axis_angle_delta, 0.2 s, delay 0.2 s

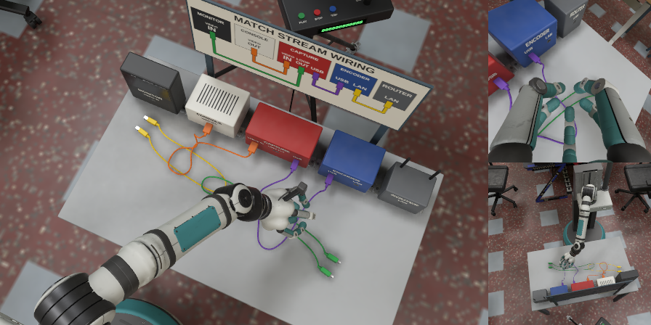R 692 -349 130, 32 -58 -75, -92 -1 -39, 35, tips 0 -25 147, 24 -8 146, 15 21 146, -15 21 147, -24 -8 147. Base. Camera 396 -338 1403, 27 13 -95, 43 -90 0

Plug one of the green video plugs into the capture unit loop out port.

position: -2.8 -8.5 -4.1; rotation: -0.16 0.42 -0.90 23.8; gripper: 3.5; thumb: 0.0 -0.1 0.0; index: 0.0 0.0 0.0; middle: 0.0 0.0 0.0; ring: 0.0 0.0 0.0; little: -0.1 0.0 0.0
base: 0.0 0.0 0.0
